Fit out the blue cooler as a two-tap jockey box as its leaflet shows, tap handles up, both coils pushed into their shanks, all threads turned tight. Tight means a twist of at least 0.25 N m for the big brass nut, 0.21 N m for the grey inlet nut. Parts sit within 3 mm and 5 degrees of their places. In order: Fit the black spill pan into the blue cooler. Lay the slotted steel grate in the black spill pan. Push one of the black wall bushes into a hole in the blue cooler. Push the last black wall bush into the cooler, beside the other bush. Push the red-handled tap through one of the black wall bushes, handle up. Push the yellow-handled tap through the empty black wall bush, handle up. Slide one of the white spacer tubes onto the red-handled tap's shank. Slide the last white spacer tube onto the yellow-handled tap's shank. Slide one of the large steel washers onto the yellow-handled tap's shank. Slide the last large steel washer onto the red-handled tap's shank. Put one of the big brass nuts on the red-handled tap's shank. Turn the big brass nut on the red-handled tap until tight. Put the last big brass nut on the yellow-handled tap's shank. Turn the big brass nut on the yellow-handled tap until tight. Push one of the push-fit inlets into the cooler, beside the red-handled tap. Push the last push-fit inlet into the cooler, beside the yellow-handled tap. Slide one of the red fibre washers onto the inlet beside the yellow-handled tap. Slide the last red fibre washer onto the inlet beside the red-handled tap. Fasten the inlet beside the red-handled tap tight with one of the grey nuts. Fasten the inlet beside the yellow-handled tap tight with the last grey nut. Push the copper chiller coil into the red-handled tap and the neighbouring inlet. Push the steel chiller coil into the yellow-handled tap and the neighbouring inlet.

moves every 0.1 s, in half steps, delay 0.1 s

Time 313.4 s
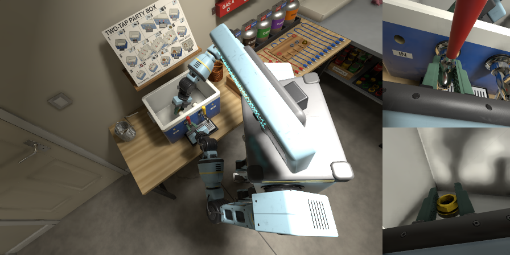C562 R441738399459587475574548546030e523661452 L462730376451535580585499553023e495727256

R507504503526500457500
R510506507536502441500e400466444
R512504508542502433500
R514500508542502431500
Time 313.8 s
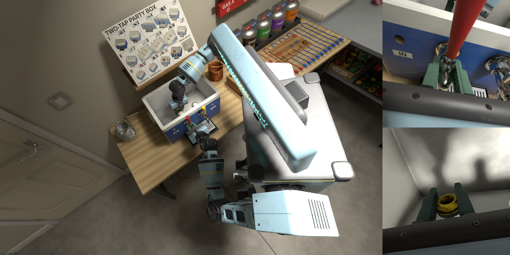C562 R444739401502600501585497553030e505655442 L462730376450535580585499553023e495726256

R514498508542502433500
R513494506539502439500
R509494504531502451500
R504496500518502471500
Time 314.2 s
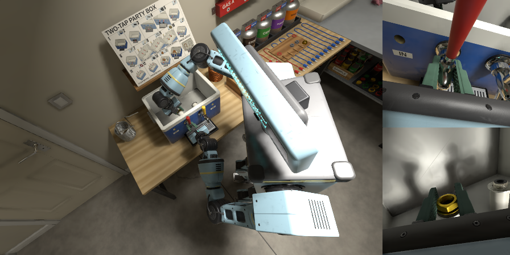C562 R446738403541588525574452547030e486657423 L462730376451535580585499553023e495726256

R503498499507502490512
hold
R499498497
hold
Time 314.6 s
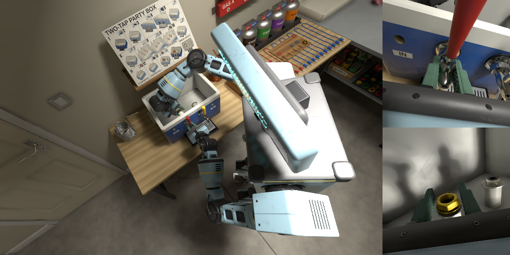C562 R446738402543587526574450546042e484657420 L462730376451535580585499552023e495726256

R500502500498500505500
R496504500486500522500e528482539
R492504498474500543500
R489504495464500559500
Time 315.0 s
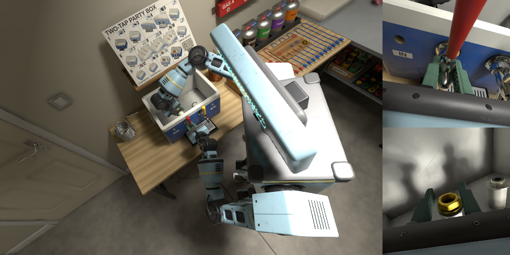C562 R445739402528595517581468550042e490655428 L462730376451535580585499552023e494726256

R486504492459500565500
R484502491457500566500
R486498492457500566500
R488494492461500561500e602524560
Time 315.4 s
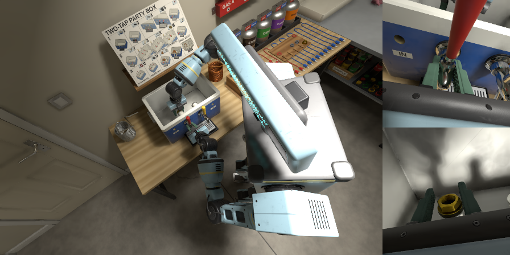C562 R442739400474595484581530549042e513658447 L462730376451535580585499552023e495726256

R492494494468500551460
R495496498482500529460
R497500501493500510460
R498500499499500502469
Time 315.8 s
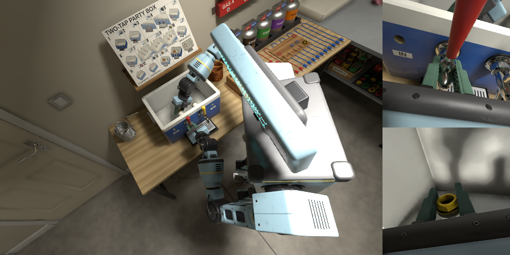C562 R441738399457587474574550545030e524661452 L462730376451535580585499553023e495727256

R500500500504500495500
R502504501515500476500
R506506505526500457500
R510506507536500441500
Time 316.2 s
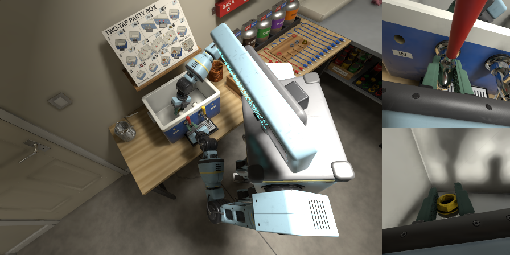C562 R442739400477596486582527551030e517659449 L462730376450535580585499553023e495727256

R512504508542502433500
R514500508544502432500e383476409
R512498508544502432500e391486397
R510494507539502439500e408504399
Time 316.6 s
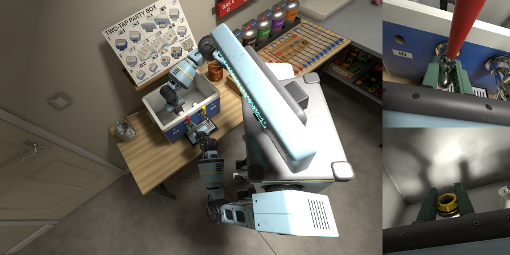C562 R445739402521597513582475551030e493654432 L462730376451535580585499553023e495727256

R509494504531502451500e432514414
R505496502517502473500
hold
R501498498501500498500
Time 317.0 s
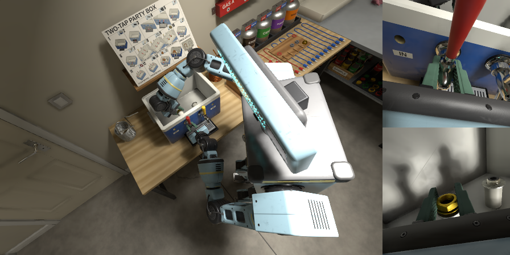C562 R446738403542587526574451546030e484656420 L462730376451535580585499553023e495727256

hold
R499498497501500498512
hold
R500500500
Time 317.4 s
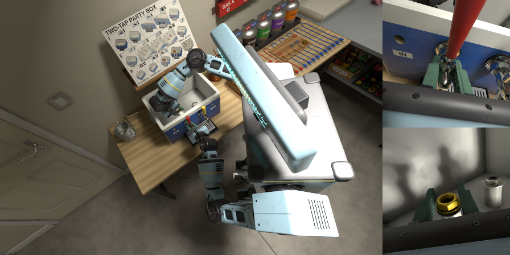C562 R446738402542587526574450545042e484656420 L462730376451535580585499552023e495726256

hold
R499502502496500505500
R496504498486500522500
R493506497474500543500
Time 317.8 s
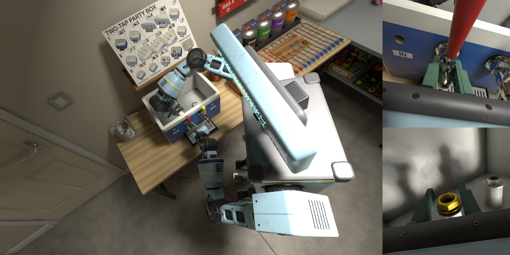C562 R446739402537590522577457548042e487656423 L462730376451535580585499552023e495726256

R488506497465500557500
R485504493459500565500
R486500492456500568500e612510593
R486496492457498566500
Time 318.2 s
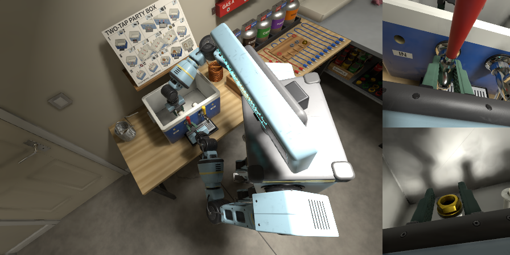C562 R443739401492600495585510552042e507656443 L462730376451535580585499552023e495727256

R488496492462498560500
R490496493469500549460
R495498498482500529460
R498498499493500510465
